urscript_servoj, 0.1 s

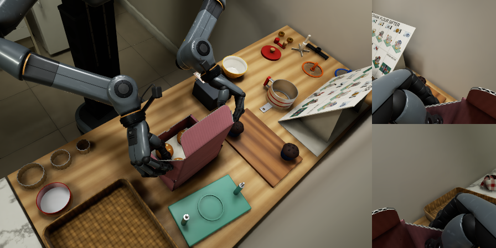R joints 23 77 -43 108 11 -52 147, 661 -378 180, 68 31 -67, 42 -91 0, 0, tips 16 36 122, 24 50 124, 6 52 124, -14 60 120. L joints 75 17 -85 74 18 -67 156, 706 -140 183, 51 -54 -67, -72 -69 0, 0, tips 16 -36 123, 24 -50 124, 6 -53 124, -14 -59 120. Torso joints 727. Base. Camera 819 -636 819, -26 51 -82, 78 62 13
servoj([0.4078, 1.3366, -0.7569, 1.8873, 0.1970, -0.9148, 2.5616]) # right
rq_move(255) # right
set_thumb([0.016, 0.036, 0.122]) # right
set_index([0.024, 0.050, 0.124]) # right
set_middle([0.006, 0.052, 0.124]) # right
set_ring([-0.014, 0.060, 0.120]) # right
servoj([1.3065, 0.2911, -1.4753, 1.2972, 0.3144, -1.1737, 2.7186]) # left
rq_move(255) # left
set_thumb([0.016, -0.036, 0.123]) # left
set_index([0.024, -0.050, 0.124]) # left
set_middle([0.006, -0.053, 0.124]) # left
set_ring([-0.014, -0.059, 0.120]) # left
set_torso([0.727])
set_base([0.000, 0.000, 0.0000])

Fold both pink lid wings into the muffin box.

servoj([0.4280, 1.2962, -0.7673, 1.9058, 0.1823, -1.0040, 2.5836]) # right
set_thumb([0.018, 0.042, 0.120]) # right
set_index([0.024, 0.044, 0.122]) # right
set_middle([0.006, 0.046, 0.121]) # right
set_ring([-0.014, 0.061, 0.120]) # right
servoj([1.2957, 0.2280, -1.4475, 1.2579, 0.2983, -1.2406, 2.7282]) # left
set_thumb([0.019, -0.045, 0.120]) # left
set_index([0.024, -0.043, 0.121]) # left
set_middle([0.006, -0.048, 0.122]) # left
set_ring([-0.014, -0.060, 0.120]) # left
